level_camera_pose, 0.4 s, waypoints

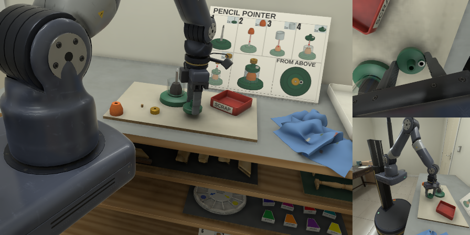R 71 409 841, -1 100 -1, 19 -1 -98, 56. Base. Camera 451, 3 47 88, 100 -5 0
R518602460499600499519499402056 B500500500

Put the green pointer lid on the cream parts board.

R518605460500600499519500402047
